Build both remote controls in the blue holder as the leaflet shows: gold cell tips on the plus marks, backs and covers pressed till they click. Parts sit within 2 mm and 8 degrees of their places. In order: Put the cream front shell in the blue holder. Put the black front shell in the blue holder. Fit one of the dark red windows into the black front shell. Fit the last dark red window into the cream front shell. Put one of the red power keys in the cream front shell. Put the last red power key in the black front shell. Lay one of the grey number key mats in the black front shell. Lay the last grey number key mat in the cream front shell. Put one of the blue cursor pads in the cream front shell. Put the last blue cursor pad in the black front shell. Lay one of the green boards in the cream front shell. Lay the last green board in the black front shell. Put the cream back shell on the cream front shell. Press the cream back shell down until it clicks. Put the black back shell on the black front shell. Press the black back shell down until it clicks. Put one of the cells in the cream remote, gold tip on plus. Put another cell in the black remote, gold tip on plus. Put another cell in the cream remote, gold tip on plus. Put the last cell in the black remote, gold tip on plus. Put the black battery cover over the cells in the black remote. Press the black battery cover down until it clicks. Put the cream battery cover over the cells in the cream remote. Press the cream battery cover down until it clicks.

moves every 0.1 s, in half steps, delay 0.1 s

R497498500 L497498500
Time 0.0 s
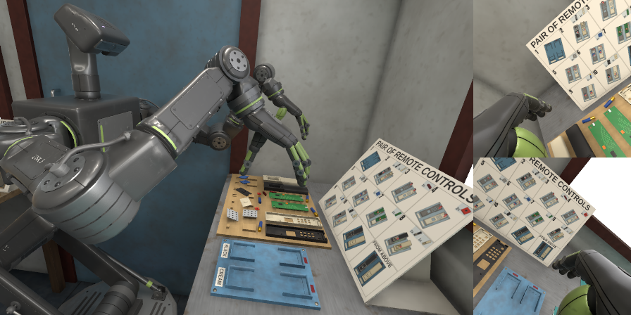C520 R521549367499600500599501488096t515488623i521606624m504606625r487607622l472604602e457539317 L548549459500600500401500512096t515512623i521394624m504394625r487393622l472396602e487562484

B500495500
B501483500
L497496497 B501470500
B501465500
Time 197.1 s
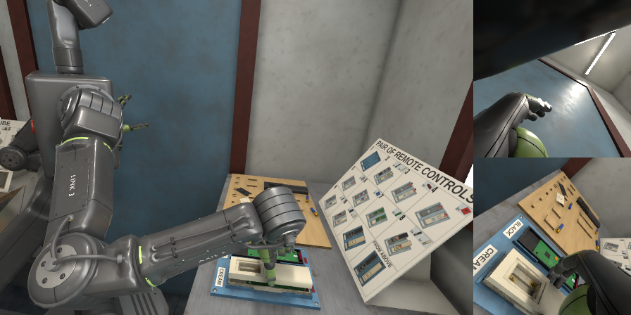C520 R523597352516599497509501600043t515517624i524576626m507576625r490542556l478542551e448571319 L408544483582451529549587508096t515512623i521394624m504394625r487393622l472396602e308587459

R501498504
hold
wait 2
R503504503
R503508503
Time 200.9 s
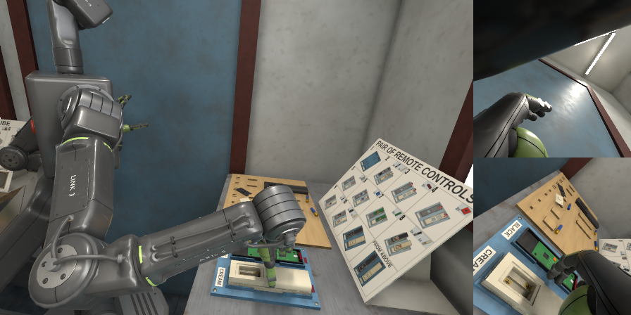C520 R524596352516599498509501600057t515511624i524583626m506583625r490540566l478540558e449570319 L408544483582451529549587508096t515512623i521394624m504394625r487393622l472396602e308587459

R500492503l500500501
R500496503l500499501
hold
hold
R501500502501500510500t500506500i500494500m500494500
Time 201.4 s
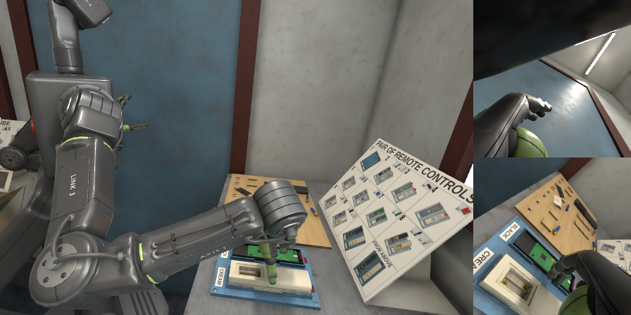C520 R524595352516599498509501600057t515511624i524583626m506583625r490540566l478539559e449570319 L408544483582451529549587508096t515512623i521394624m504394625r487393622l472396602e308587459

R504504502502502520500t500512500i500488500m500488500
R504504502504502523500t500512500i500488500m500488500
R504504502503502521500t500511500i500487500m500487500
R501506502501500513500t500509500i500494500m500494500
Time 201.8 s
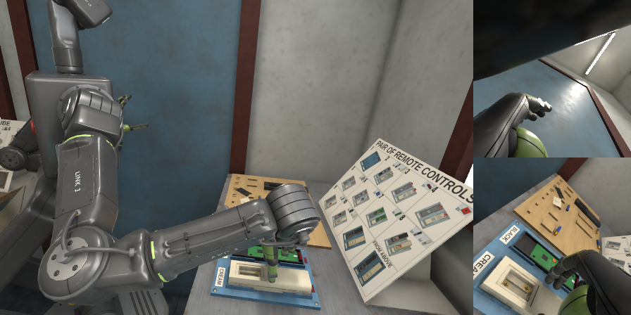C520 R523596352503600500510500600034t515522624i524571626m506571626r490540566l478539559e454566319 L408544483582451529549587508096t515512623i521394624m504394625r487393622l472396602e308587459

R501508502t500503500i500495500m500495500
R500512503m500499500
R500514503500500500500t501506498i499494498m500495498r500500499l500500499
R500520500t501515496i499492498m499492497r500500497l501500497
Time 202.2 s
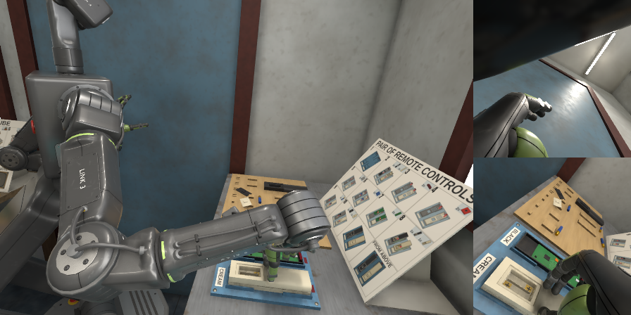C520 R524597353499600500509500600023t515527624i524565626m506565625r490540566l478539559e455566319 L408544483582451529549587508096t515512623i521394624m504394625r487393622l472396602e308587459

R500524500i499491498
R500528500t501509498i499494499m500499500r500500497l501501497
R500532500t501507498i499495499r500500497
Rr500501498
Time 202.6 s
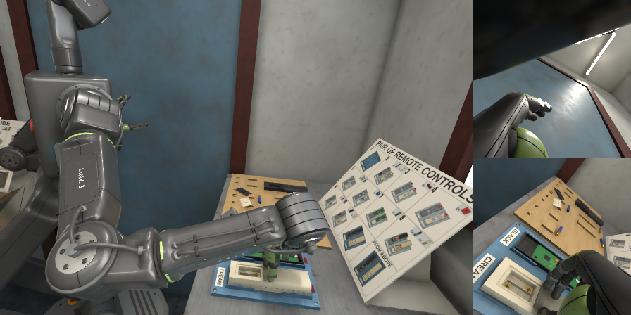C520 R523598353500600501510499600019t515527624i524563625m506559623r490540563l479540556e455566319 L407544483582451529549587508096t515512623i521394624m504394625r487393622l472396602e308587459

Rl500500499
Rr500501499
hold
R502528496i500498500m500501500
R502518496t501505499i500501501m500504501r500500501l500500501
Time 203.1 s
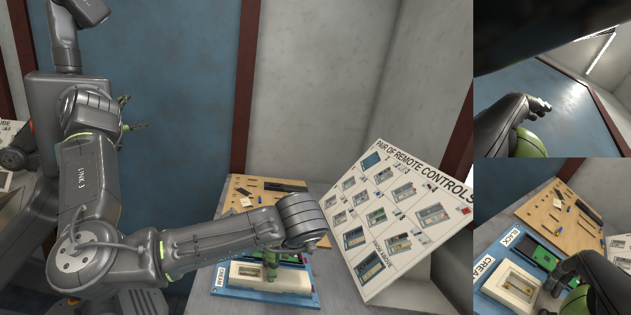C520 R523598353500600501509499600021t515525624i524562624m506560624r490541561l479540555e455566319 L407544483582451529549587508096t515512623i521394624m504394625r487393622l472396602e308587459

R500504497t500498500i500508501m500510501r500500502l500499503
R500492497t500493500i500512501m500513501l500499504
R502478499i500513501m500511501r500500502l500499504
R510462502t500494500r500500502l500500502e512476492
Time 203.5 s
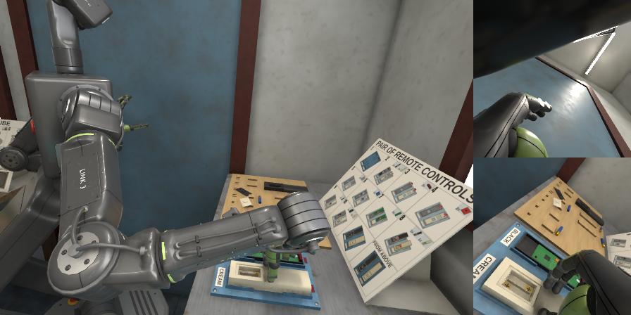C520 R524597352498600500510500600034t515522624i524571625m506572625r490541563l478539558e455565319 L408544483582451529549587508096t515512623i521394624m504394625r487393622l472396602e308587459

R518458503i500502500r500500502
R515472502r500500502
hold
Rr500499501
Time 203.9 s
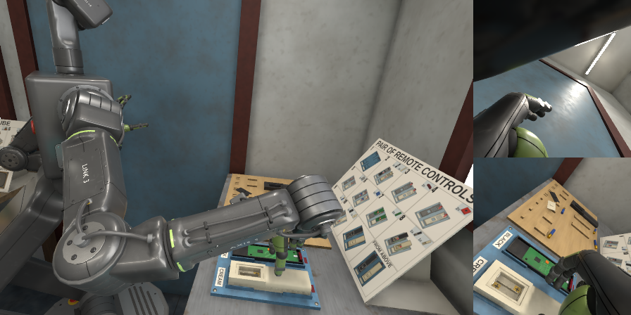C520 R526590352499600500509500600042t515518624i524576626m506575625r490541565l478539559e458561318 L408544483582451529549587508096t515512623i521394624m504394625r487393622l472396602e308587459

hold
R501498507t500494500i500506500m500506500
R508498533t500492500i500508500m500508500
R514496565
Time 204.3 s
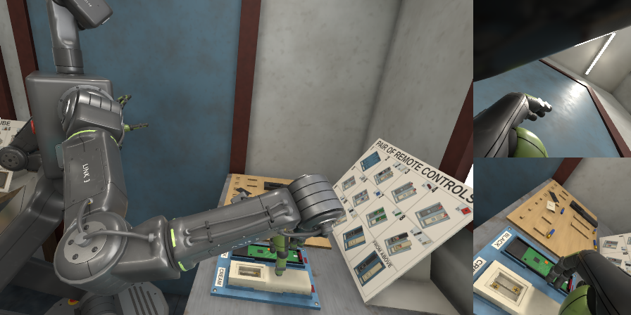C520 R527591355499600500509500600052t515514624i524581626m506580626r490540566l478539559e459561318 L408544483582451529549587508096t515512623i521394624m504394625r487393622l472396602e308587459

R522494595i500503500
R527492615
R527492612
R525492601
